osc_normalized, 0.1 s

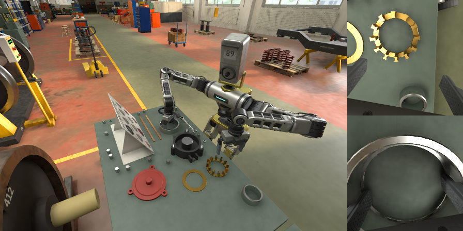R 375 -218 19, -1 0 -100, 90 43 0, 103. L 360 270 165, 0 0 -100, -88 47 0, 110. Base. Camera 931 532 774, -51 -64 -58, -78 62 0

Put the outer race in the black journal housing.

[-0.001, -0.002, 0.106, 0.000, 0.000, 0.000, -1.00, 0.000, 0.000, 0.000, 0.000, 0.000, 0.000, -1.00, 0.000, 0.000, 0.000]
